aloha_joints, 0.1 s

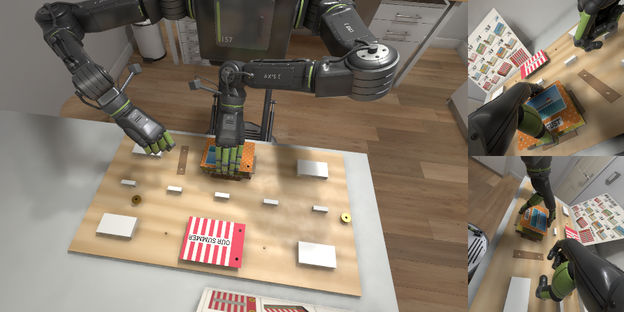R joints 78 65 -80 113 101 -58 -27, 426 -195 89, -1 0 -100, 34 94 0, 21, tips 17 22 107, 17 72 108, 6 43 74, -10 41 66, -22 40 59. L joints 97 14 -107 121 54 -86 115, 394 -13 56, -2 -1 -100, -100 -3 2, 96, tips 10 2 125, 22 -116 120, 5 -113 125, -14 -116 119, -28 -112 96. Torso joints 331. Base. Camera 777 59 636, -54 -6 -84, -14 99 2
[1.689, 0.243, -1.874, 2.110, 0.934, -1.500, 2.005, 1.00, 0.010, 0.002, 0.125, 0.022, -0.116, 0.120, 0.005, -0.113, 0.125, -0.014, -0.116, 0.119, -0.028, -0.112, 0.096, 1.359, 1.133, -1.388, 1.965, 1.765, -1.011, -0.471, 0.22, 0.017, 0.022, 0.107, 0.017, 0.072, 0.108, 0.006, 0.043, 0.074, -0.010, 0.041, 0.066, -0.022, 0.040, 0.059, 0.331, 0.000, 0.000, 0.000]

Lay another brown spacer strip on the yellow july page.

[1.685, 0.249, -1.894, 2.129, 0.900, -1.490, 2.041, 0.90, 0.009, -0.007, 0.126, 0.021, -0.112, 0.122, 0.005, -0.110, 0.125, -0.014, -0.114, 0.119, -0.028, -0.112, 0.096, 1.358, 1.133, -1.389, 1.965, 1.764, -1.010, -0.472, 0.22, 0.016, 0.022, 0.107, 0.017, 0.072, 0.108, 0.006, 0.043, 0.074, -0.010, 0.040, 0.065, -0.022, 0.040, 0.059, 0.331, 0.000, 0.000, 0.000]
